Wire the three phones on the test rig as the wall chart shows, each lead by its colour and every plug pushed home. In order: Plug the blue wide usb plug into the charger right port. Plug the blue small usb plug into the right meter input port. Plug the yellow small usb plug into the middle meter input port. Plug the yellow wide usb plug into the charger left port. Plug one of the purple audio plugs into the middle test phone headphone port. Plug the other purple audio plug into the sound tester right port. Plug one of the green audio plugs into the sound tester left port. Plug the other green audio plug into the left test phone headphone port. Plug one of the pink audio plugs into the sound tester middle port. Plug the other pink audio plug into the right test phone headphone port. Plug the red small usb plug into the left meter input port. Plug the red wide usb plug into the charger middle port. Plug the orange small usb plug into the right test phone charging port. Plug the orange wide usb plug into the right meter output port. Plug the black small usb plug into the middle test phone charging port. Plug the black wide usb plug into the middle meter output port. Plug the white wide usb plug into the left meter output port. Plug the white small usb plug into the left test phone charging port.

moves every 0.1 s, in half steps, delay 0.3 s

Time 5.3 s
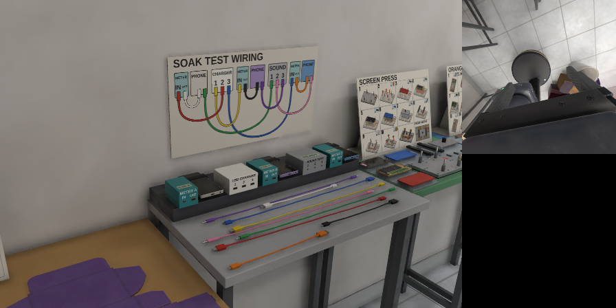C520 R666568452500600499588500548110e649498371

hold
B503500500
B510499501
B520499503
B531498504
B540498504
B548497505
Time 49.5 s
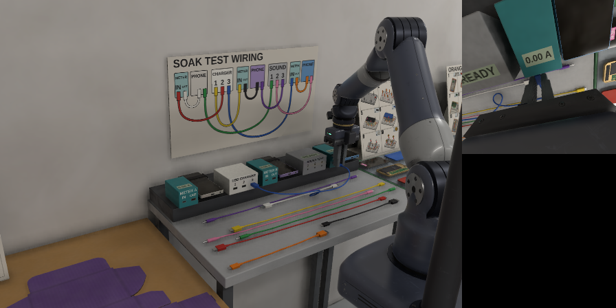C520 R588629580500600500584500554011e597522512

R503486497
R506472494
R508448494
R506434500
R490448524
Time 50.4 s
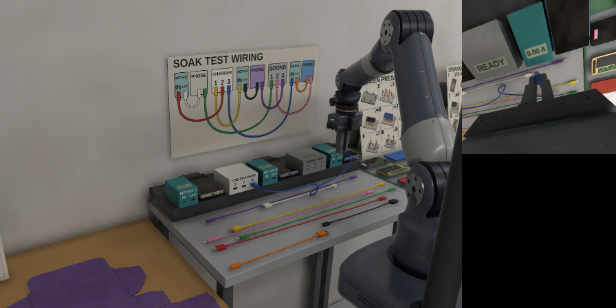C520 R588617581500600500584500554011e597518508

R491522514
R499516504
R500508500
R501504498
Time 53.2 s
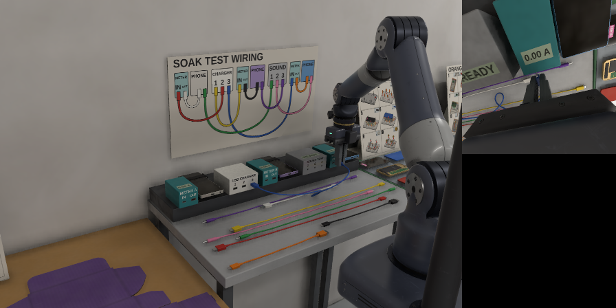C520 R588629579500600499584500554006e597521512

hold
R504498493500508500500
R508498488500520500500
R515498480500540500500
R519498475500556500500
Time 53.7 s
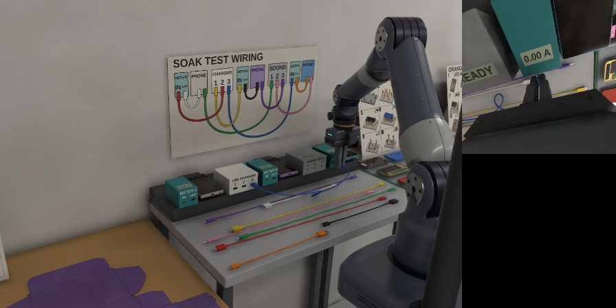C520 R588629579500600500584500554006e597522512

R520500477500564500500
R519502481500570500500
R518504485500574500500
R515508486500572500500
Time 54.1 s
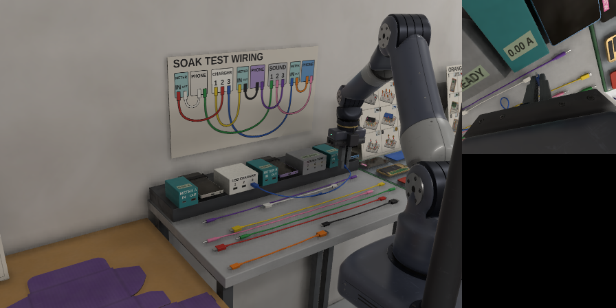C520 R591629576500600500596500528006e598519509

R513510487500572500500
R513512487500572500500
R515518488500570500500
R514524490500568500500
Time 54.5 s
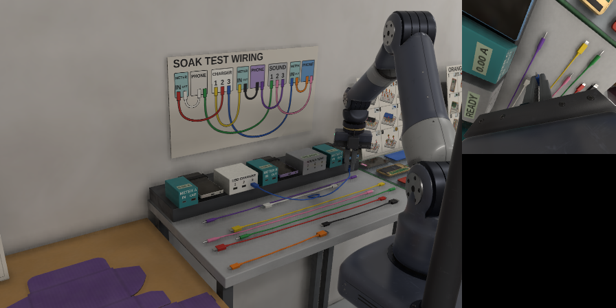C520 R595631572500600500597500474006e600518508

R509532492500554500500
R504538495500536500500
R503534499502522501500
R501528498500512500500
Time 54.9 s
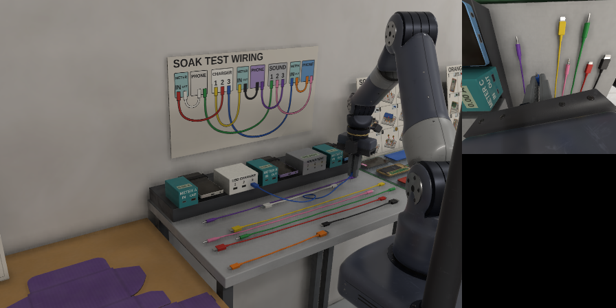C520 R598635570500600499570499428006e601519509

R501514498500504500500
hold
R501500498
hold
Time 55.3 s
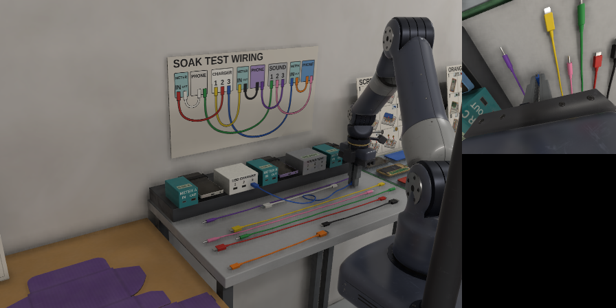C520 R598642570500600499554499416006e601522513

hold
hold
R501498498500500500514
R501498498500500500512
hold
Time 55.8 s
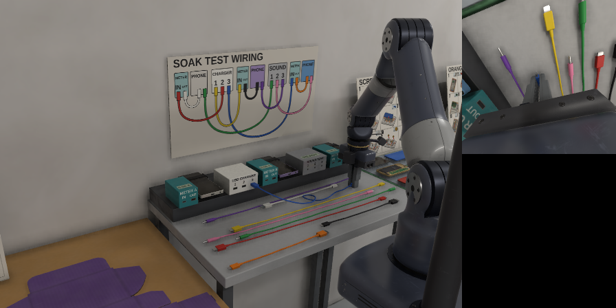C520 R598643570500600500554500416006e601522513

hold
R500492500
R500478500
R501456498
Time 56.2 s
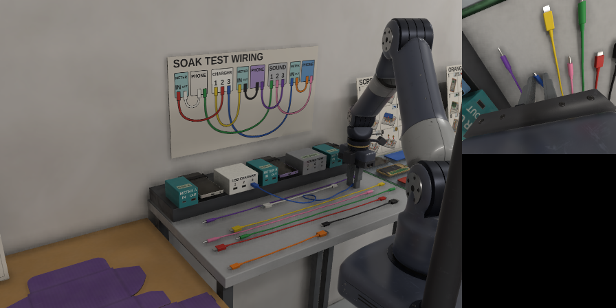C520 R598643570500600499554499416018e601522513

R503434499
R504432501500500500522
R507450504
R507474504
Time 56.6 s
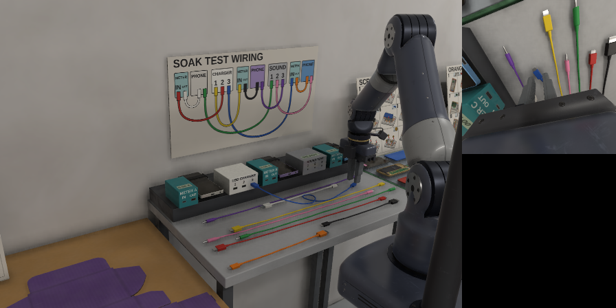C520 R598636570500600500554500416018e601520510

R506488502
hold
hold
hold
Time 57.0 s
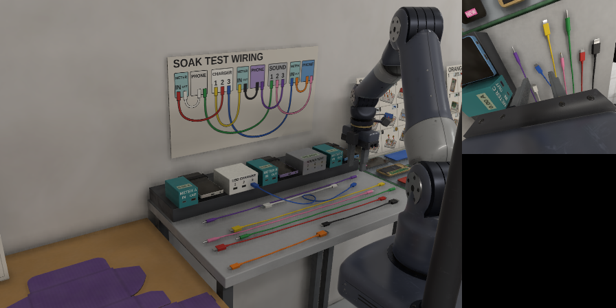C520 R600627570500600499554499416040e602516505

R499508497500496500479
R499518497500490500500
R498534495500480500500
R498546495500472500500
R498548495502474501500
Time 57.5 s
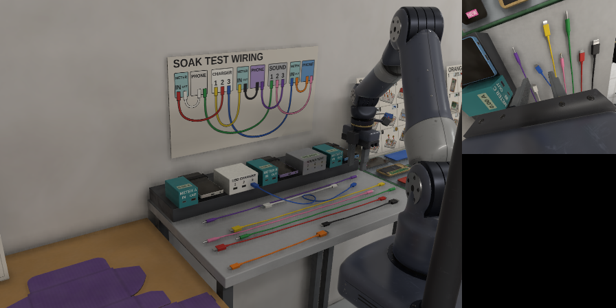C520 R600627570500600499555499417036e602516505

R497540497502484501500
R499534497500492500500
R501528498
R501518498
